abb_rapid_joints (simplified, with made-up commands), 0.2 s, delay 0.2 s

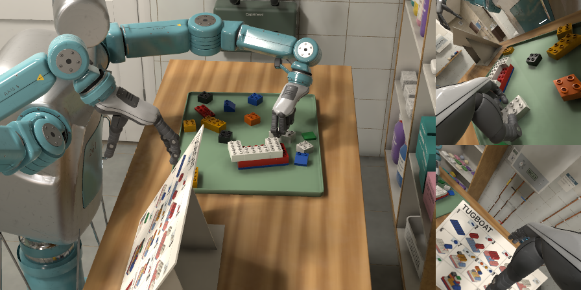R joints 52 124 5 113 123 -81 22, 370 -392 320, 0 0 -100, 100 0 0, 96, tips 15 -12 123, 21 106 124, 4 106 125. L joints 107 22 -99 40 134 -90 -97, 621 176 20, 0 0 -100, 41 91 0, 15, tips 18 -26 107, 17 -68 108, 7 -43 74. Torso joints 170. Base. Camera 620 -1457 1036, -9 84 -54, 100 10 -1
T_ROB_R: MoveAbsJ [51.7,123.8,5.0,113.5,122.9,-80.6,22.3], v10, fine, tool0;
T_ROB_R: g_MoveTo 96.0;
T_ROB_R: Set_thumb [15.0,-12.0,123.1];
T_ROB_R: Set_index [21.2,105.6,124.3];
T_ROB_R: Set_middle [4.0,106.3,125.3];
T_ROB_L: MoveAbsJ [107.0,21.5,-99.3,40.2,134.4,-90.1,-97.3], v10, fine, tool0;
T_ROB_L: g_MoveTo 15.1;
T_ROB_L: Set_thumb [17.7,-25.7,106.9];
T_ROB_L: Set_index [17.0,-68.0,108.2];
T_ROB_L: Set_middle [6.6,-43.5,73.7];
Set_torso [169.8];
Set_base [0.0,0.0,0.0];

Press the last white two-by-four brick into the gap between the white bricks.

T_ROB_R: MoveAbsJ [51.6,123.8,5.0,113.4,122.9,-80.6,22.3], v10, fine, tool0;
T_ROB_L: MoveAbsJ [107.0,21.5,-99.3,40.1,134.4,-90.1,-97.3], v10, fine, tool0;
T_ROB_L: g_MoveTo 7.3;
T_ROB_L: Set_thumb [17.7,-30.7,106.9];
T_ROB_L: Set_index [18.0,-62.0,108.2];
T_ROB_L: Set_middle [6.6,-43.9,73.1];
Set_base [0.0,0.2,0.0];
